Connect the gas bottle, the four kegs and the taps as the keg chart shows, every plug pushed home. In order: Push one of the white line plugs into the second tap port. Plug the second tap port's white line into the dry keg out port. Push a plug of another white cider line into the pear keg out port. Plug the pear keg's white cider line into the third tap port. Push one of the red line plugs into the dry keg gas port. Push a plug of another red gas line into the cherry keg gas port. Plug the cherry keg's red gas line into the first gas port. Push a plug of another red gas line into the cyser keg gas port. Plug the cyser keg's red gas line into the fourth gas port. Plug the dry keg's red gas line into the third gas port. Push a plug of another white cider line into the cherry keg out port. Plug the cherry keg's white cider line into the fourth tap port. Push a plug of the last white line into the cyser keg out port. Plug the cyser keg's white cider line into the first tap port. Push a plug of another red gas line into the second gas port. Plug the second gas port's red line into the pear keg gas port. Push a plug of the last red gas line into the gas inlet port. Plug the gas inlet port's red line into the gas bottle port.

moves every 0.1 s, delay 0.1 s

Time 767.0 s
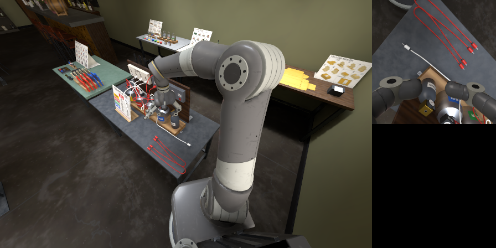C551 R472636377500600496400500497029t500473658i530625657m500524660r470623659e529532307

R499500499 B500500530
B500500536
B500500542
B500500548
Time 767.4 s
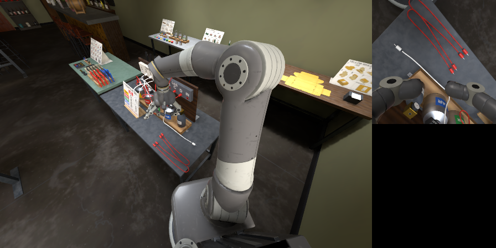C551 R471636377500600496400500497029t500473658i530625657m500524660r470623659e529532307

B500500553
B500500558
R499500500 B500500563
B500500567
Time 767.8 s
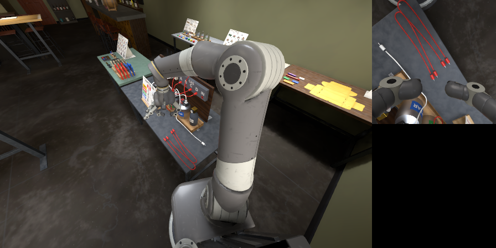C551 R471636377501600496400500497029t500473658i530625657m500524660r470623659e529532307

B500500571
B500500574
B500500577
B500500579
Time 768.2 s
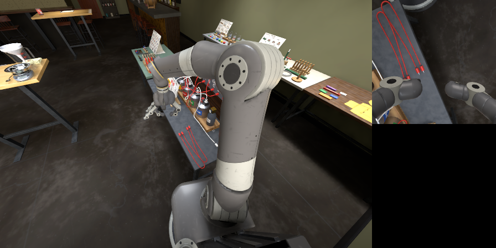C551 R471636377501600496400500497029t500473658i530625657m500524660r470623659e529533308

B500500582
R500499499 B500500583
B500500583
B500500583
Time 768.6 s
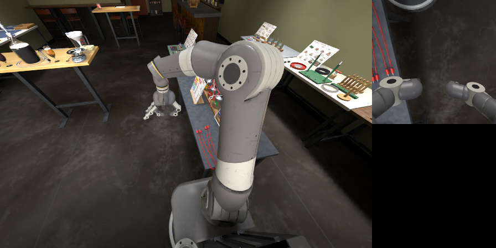C551 R471636377501600496400501497029t500473658i530625657m500524660r470623659e529533307

B500500583
B500500583
R500500500 B500500581
B500500578
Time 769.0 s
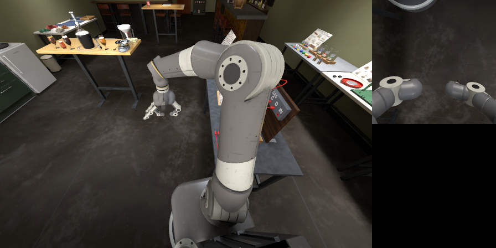C551 R471636377501600496400501497029t500473658i530625657m500524660r470623659e529532307

B500500576
B500500573
B500500570
B500500565
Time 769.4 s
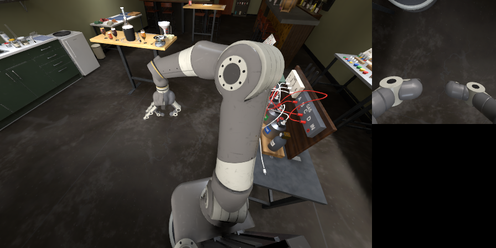C551 R471636377501600496400501497029t500473658i530625657m500524660r470623659e529533308

R501500500 B500500560
B500500556
B500500551
B500500545
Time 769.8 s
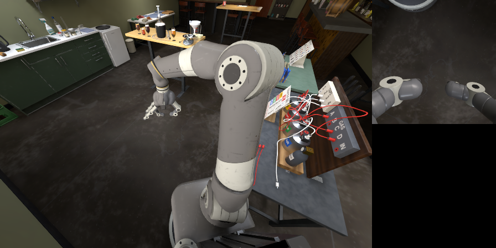C551 R471636377501600496400501497029t500473658i530625657m500524660r470623659e528532307

B500500539
R501500501 B500500533
B500500527
B500500520
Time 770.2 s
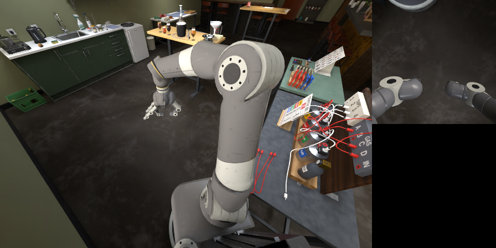C551 R471636377501600496400501497029t500473658i530625657m500524660r470623659e529532308

R501500500 B500500513
B500500507
B504500506
B514500515
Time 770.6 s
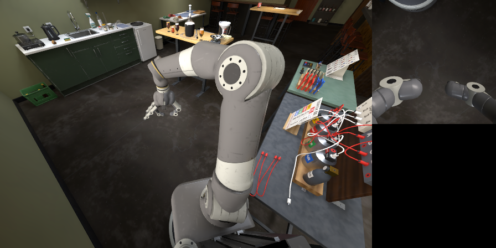C551 R471636377501600496400501497029t500473658i530625657m500524660r470623659e529532308

B527501529
B540501543
B549502553
R499500501 B556503562
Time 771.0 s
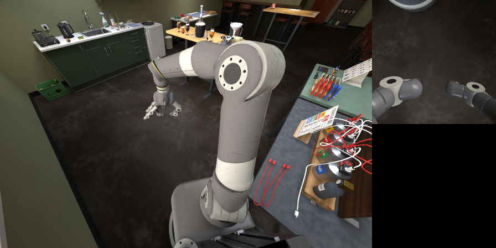C551 R471636377500600496400500497029t500473658i530625657m500524660r470623659e527532311

R498500500 B560503566
B561504566
B558503563
B551503555
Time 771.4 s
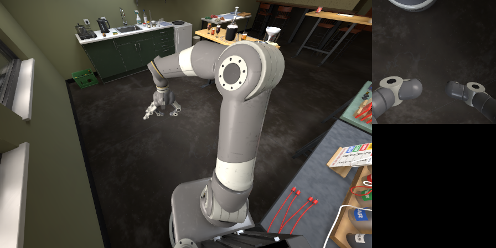C551 R471636377500600496400500497029t500473658i530625657m500524660r470623659e527533310

B542502547
R501499498 B532501534
B519501519
hold
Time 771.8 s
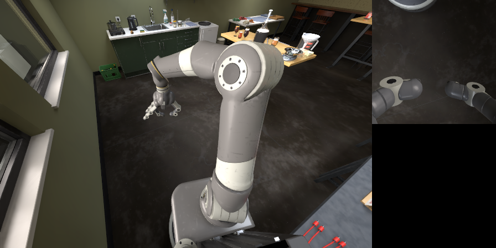C551 R471636377501600496400501497029t500473658i530625657m500524660r470623659e529533307

R502499498 B502500497
B504500491
B507500487
R500501502 B509500483
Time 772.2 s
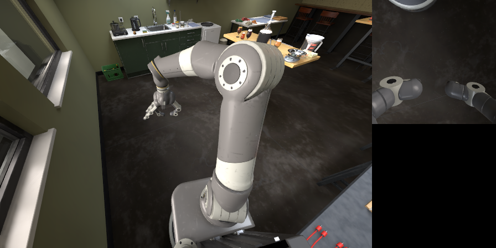C551 R471636377501600496400501497029t500473658i530625657m500524660r470623659e529533308

B511500478
R501499500 B514500473
R501500501 B517500469
B519500465
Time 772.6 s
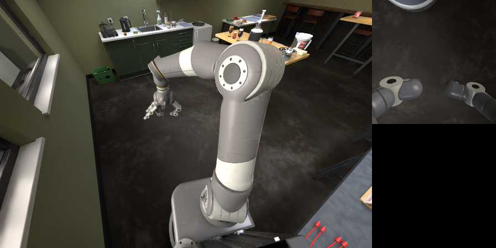C551 R472636377501600496400500497029t500473658i530625657m500524660r470623659e529532308

B521500461
B524499457
B526499452
B528499450
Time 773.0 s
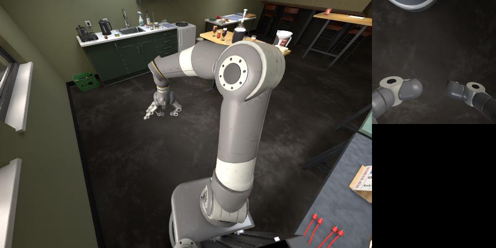C551 R472636377501600496400501497029t500473658i530625657m500524660r470623659e529532308

R501500500 B530499446
B532498442
R501500501 B534498438
B536498436
